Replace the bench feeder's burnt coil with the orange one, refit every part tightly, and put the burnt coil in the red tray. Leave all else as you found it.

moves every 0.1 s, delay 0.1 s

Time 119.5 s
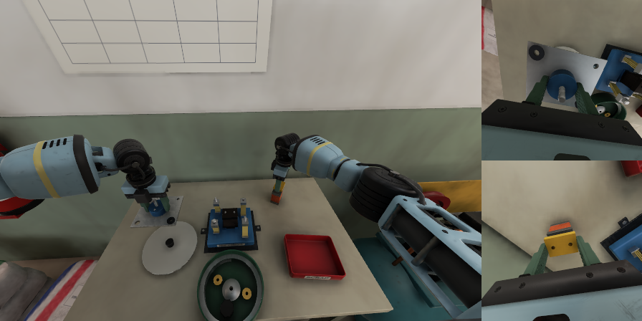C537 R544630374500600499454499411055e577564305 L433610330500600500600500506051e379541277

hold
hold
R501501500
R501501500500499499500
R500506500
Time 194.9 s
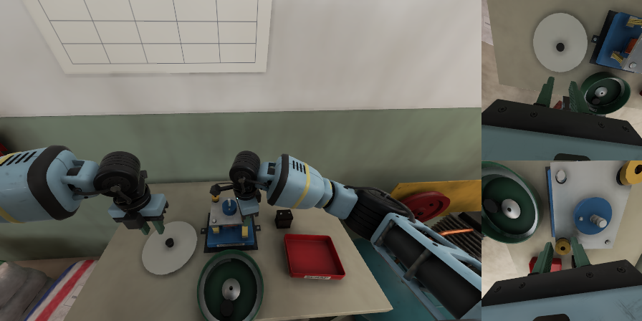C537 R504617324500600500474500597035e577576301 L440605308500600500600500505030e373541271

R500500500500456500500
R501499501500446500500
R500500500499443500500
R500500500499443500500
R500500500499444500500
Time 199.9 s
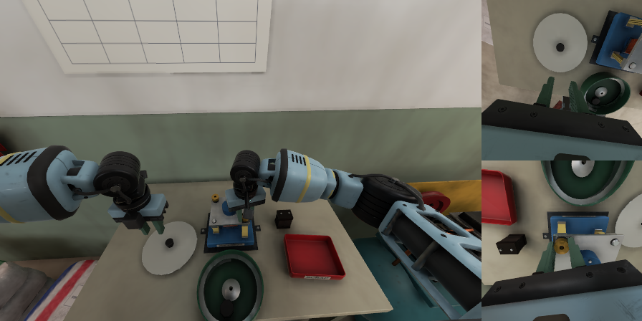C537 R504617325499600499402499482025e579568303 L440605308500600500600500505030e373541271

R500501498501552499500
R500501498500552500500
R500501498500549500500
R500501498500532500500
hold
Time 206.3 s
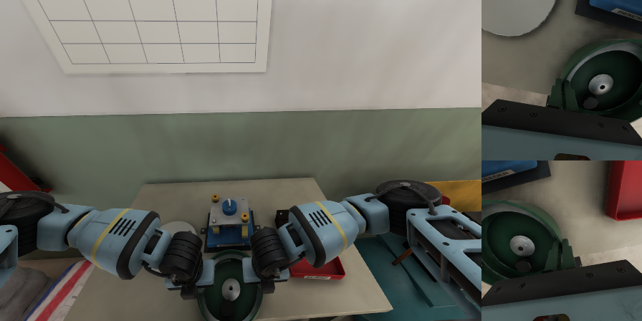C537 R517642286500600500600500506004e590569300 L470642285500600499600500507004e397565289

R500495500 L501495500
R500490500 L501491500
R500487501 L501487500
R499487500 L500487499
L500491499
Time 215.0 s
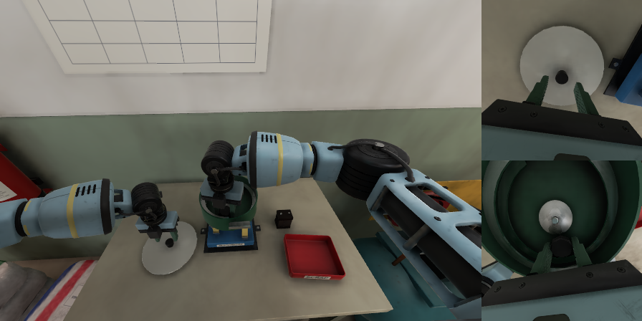C537 R489608323500600500598500481038e564548308 L436640320499600500600501505050e379559276

R500484500
R500490500
hold
hold
R500500500
R500500500500498500500
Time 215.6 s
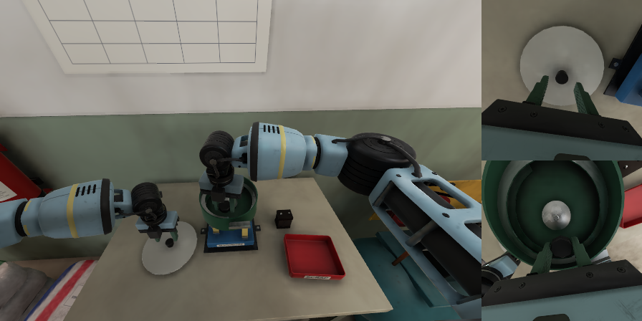C537 R489603323500600500598500481038e564545308 L436640320499600500600501505050e379559276

R501500504500488500500
R502500508499476500500
R503500513499464500500
R503500516500454500500
R503500517500450500500
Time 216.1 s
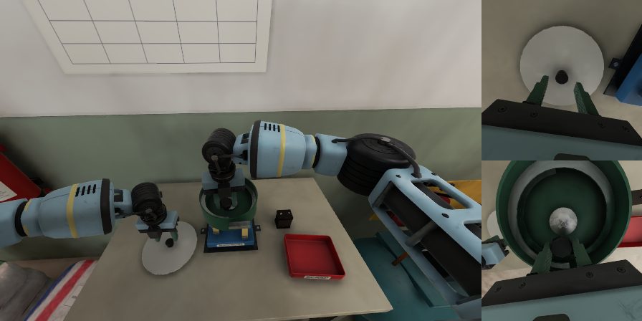C537 R490603327500600499598500522038e564545308 L436640320499600500600501505050e379559276

R503499517500450500500
R503499514500458500500
R502500511500468500500
R501500506500483499500
R500500502500494500500
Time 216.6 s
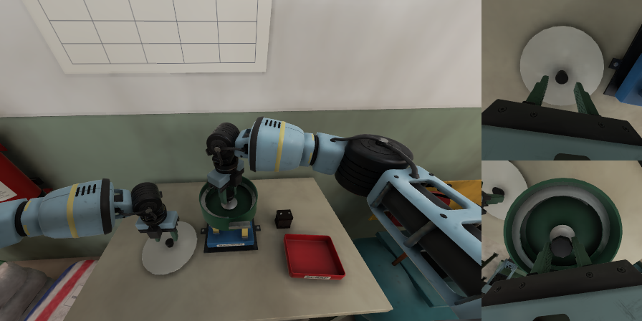C537 R491603335500600500557500582038e563546308 L436640320499600500600501505050e379559276

hold
R501500500500500500500
hold
hold
R500501500
R500505500
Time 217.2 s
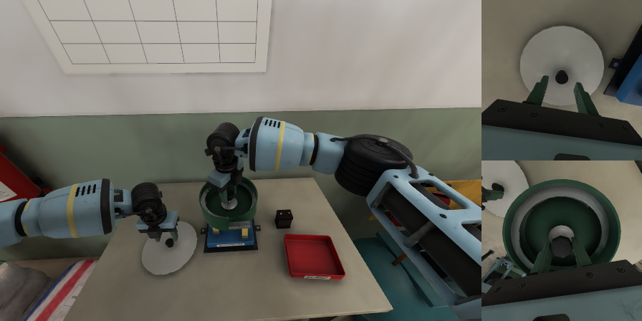C537 R491602335500600500555500583038e563545308 L436640320499600500600501505050e379559276

R500507500
R500505500
hold
R500501500
hold
R500501500500503500500
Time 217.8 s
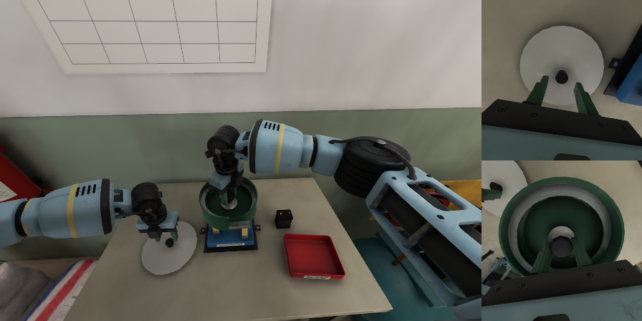C537 R491604335500600500555500583038e563547308 L436639320499600500600501505050e379559276

R500501500500523500500
R500501500501544500500
R500501500501554500500
R500501500501557500500
R500501500501557500500
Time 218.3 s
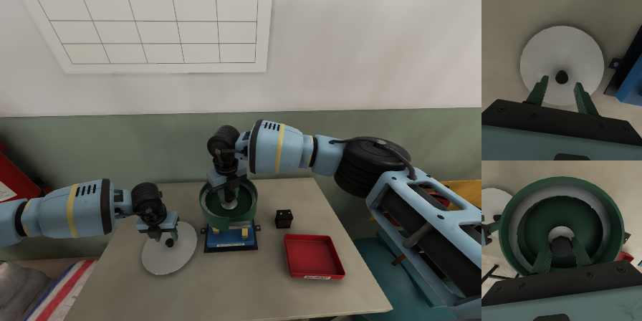C537 R491604335500600499590500544038e563547308 L436640320499600500600501505050e379559276

R500501500501557500500
R500501500501557500500
R500501500501557500500
R500501500501557500500e500496500
R500501500501557500500
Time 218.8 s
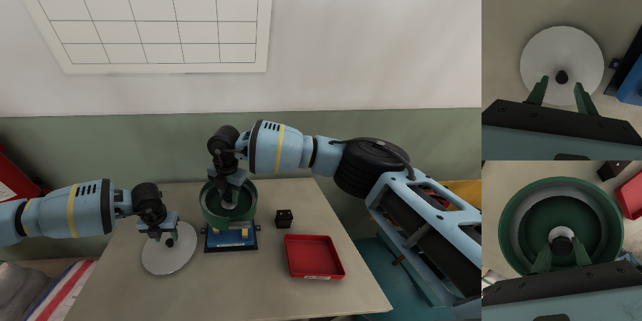C537 R491604335500600499583500444038e563547308 L436640320499600500600501505050e379559276

R500501500501557500500
R500501500502557500500
R500501500502557499500
R500501500501557499500
R500501500502556499500
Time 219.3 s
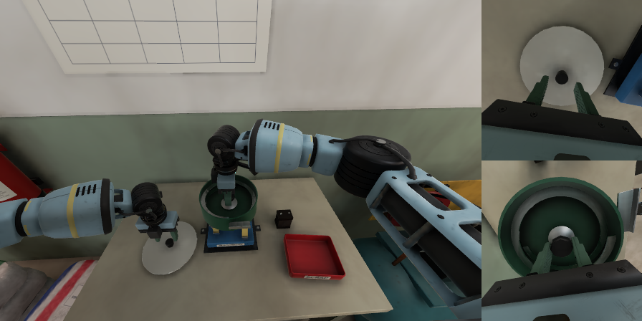C537 R491605335499600499493499400038e563546308 L436640320499600500600501505050e379559276

R500501500502557499500
R500501500502557499500
R500501500501557499500
R500501499501557499500
R500501499501556499500
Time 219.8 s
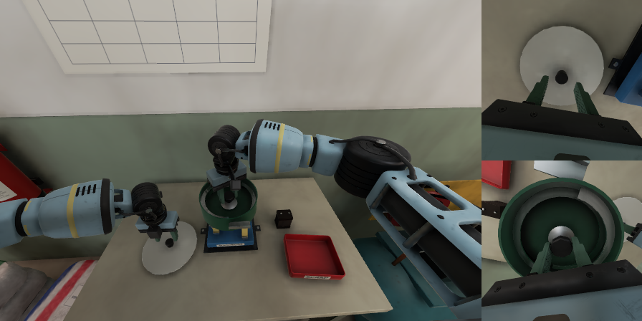C537 R491605335499600499410499456038e563546308 L436640320499600500600501505050e379559276

R500501499501556499500
R500501499501557499500
R500501499501557499500
R500501499500557499500e498496500
R500501499500557499500
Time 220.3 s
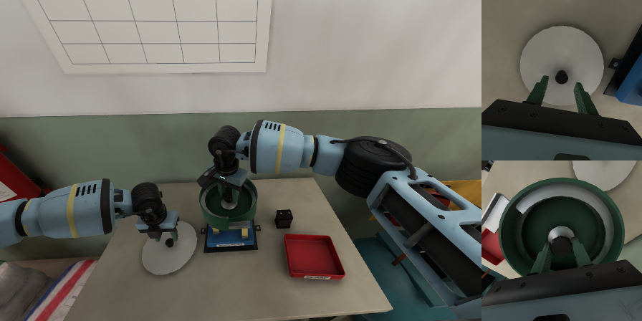C537 R491605335499600500417499555038e563547308 L436640320499600500600501505050e379559276

R500501499500554500500
R499501500500541500500
R499501500500527500510
R499501500500514500509
hold
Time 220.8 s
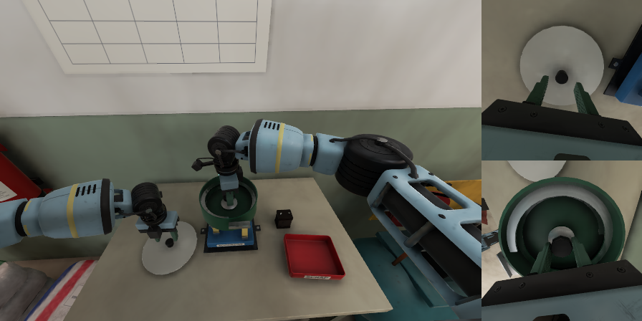C537 R491605335500600500484500599042e563545308 L436640320499600500600501505050e379559276

hold
R501499500500496500500 L500500500
R501499500500477500500
R500500500500456500500
R499500500500445500500
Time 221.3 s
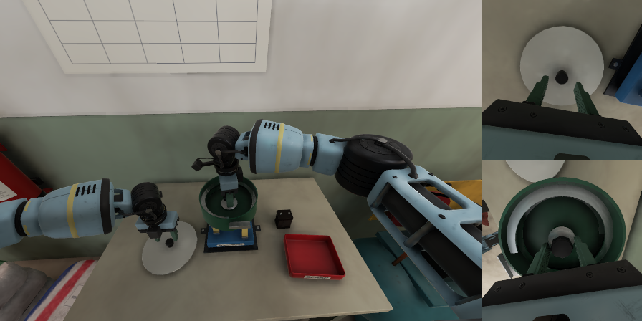C537 R491605335500600500475500597047e563545308 L436639320499600500600501505050e379559276

R499500500500443500500
R500500500500443499500
R500500500499443499500
R500500500499444500500
R500500500500443500500
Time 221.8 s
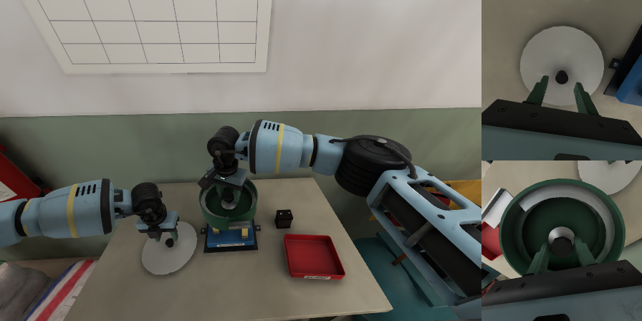C537 R491605335500600500404500529047e563546308 L436640320499600500600501505050e379559276

R500500500500444500500
R500500500500443500500
R500500500499443499500
R500500500499443499500
R499500499500444500500
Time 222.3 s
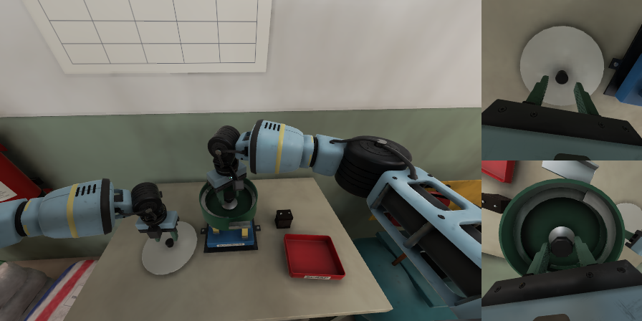C537 R491605335500600500427500432047e563546308 L436640320499600500600501505050e379559276

R500500500500444500500
R501500500499444500500
R500500500499444500500
R500501500500443500500
R500500500500443500500
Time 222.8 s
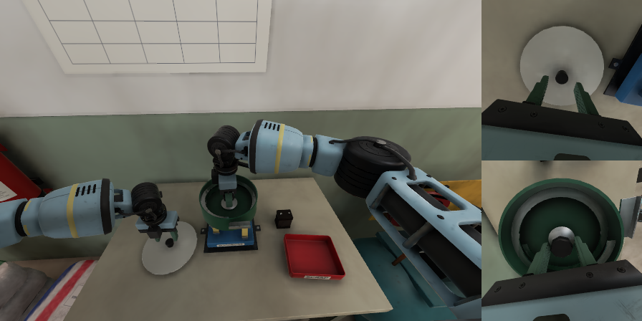C537 R491605335500600500521500402047e563547308 L436640320499600500600501505050e379559276

R500500500500443499500
R500500500500443499500
R500500500499443499500
R500500500499443500500
R500500500499443500500
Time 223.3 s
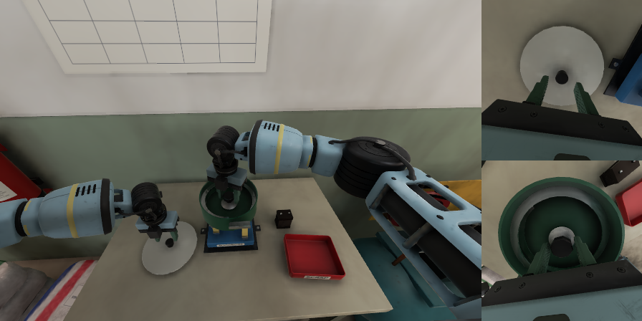C537 R491605335500600500595500470047e563547308 L436640320499600500600501505050e379559276

R500500500500443500500
R500500500500444500500
R500500500500447500500
R500500500500462499500
R500500500500480499500
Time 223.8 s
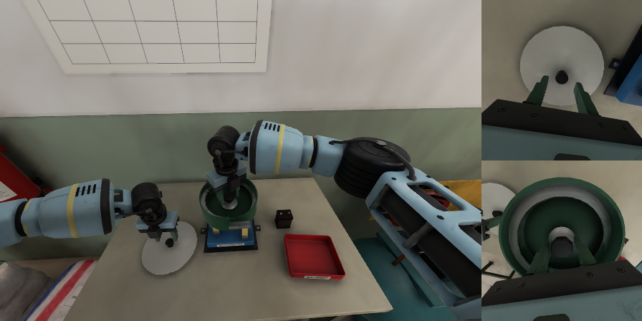C537 R491605335500600500575500566047e563547308 L436640320499600500600501505050e379559276

hold
hold
hold
R500500500500500500460
R500500500500500500460
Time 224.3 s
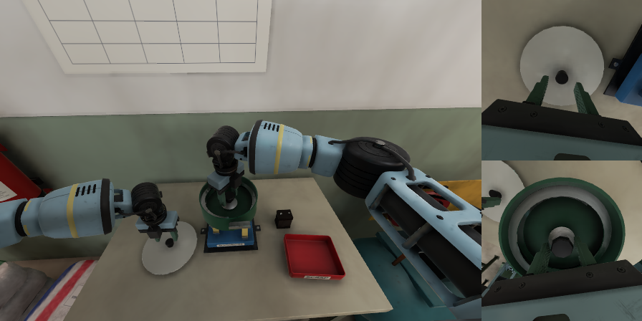C537 R491605335500600500562499578047e563547308 L436640320499600500600501505050e379559276

R500500500500500500460
R500500500500500500490
R500500500500500500490
R500500500500500500490
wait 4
R500500500500523501500
R500500500500546501500
R499500500500556500500
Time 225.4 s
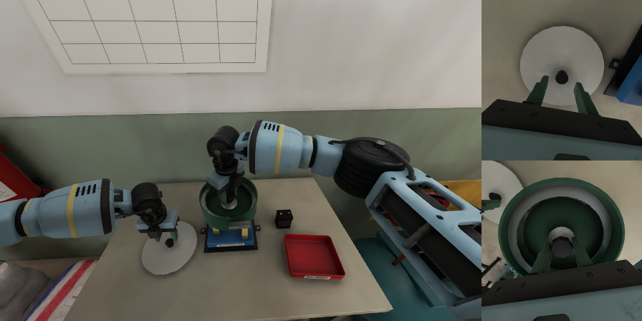C537 R491605335500600500571500570038e563547308 L436640320499600500600501505050e379559276

R499500500500556501500
R500500500501557501500e501497500
R500500500501557501500
R500500500501557501500
R500500500501557501500
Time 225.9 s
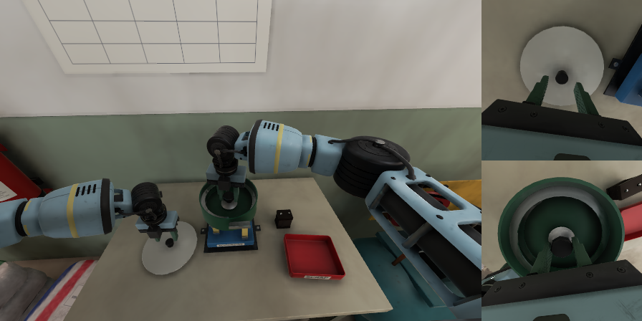C537 R491605335500600499597499474038e563546308 L436640320499600500600501505050e379559276

R500500500501557500500 L500500500
R500500500502556500500
R500500500502556500500
R500500500502557500500
R500500500502557500500
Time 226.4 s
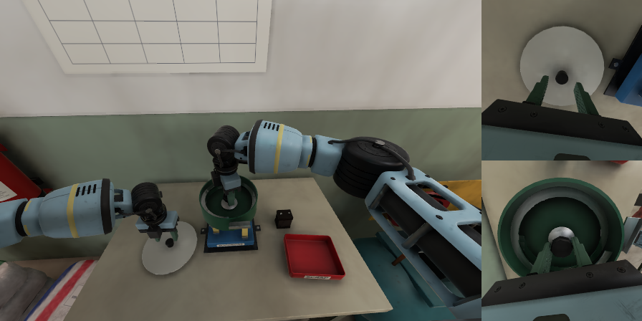C537 R491605335500600499527499404038e563547308 L436640320499600500600501505050e379559276

R500500500502557500500
R500500500502557500500
R500500500502557499500
R500500500502557499500e499495501
R500500500502557499500
